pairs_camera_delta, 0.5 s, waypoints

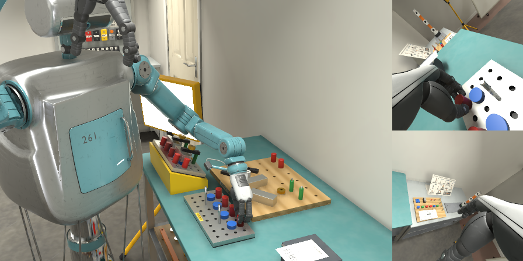R -140 -119 595, 2 93 37, 84 19 -51, 96, tips 15 -12 123, 21 106 124, 4 106 125. L 140 273 1254, 2 93 36, -34 -33 88, 16, tips 15 -30 124, 24 -61 126, 6 -62 125. Base. Camera 767, -2 -93 -37

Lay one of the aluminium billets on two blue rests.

R: position x=+0 y=+0 z=+0 | L: position x=+1 y=-6 z=-2 grip=+32 thumb thumb_x=+0 thumb_y=+18 thumb_z=+0 index index_x=+0 index_y=-19 index_z=-1 middle middle_x=+0 middle_y=-19 middle_z=+0 | base forward=+0 left=+0 turn_left=+0.0
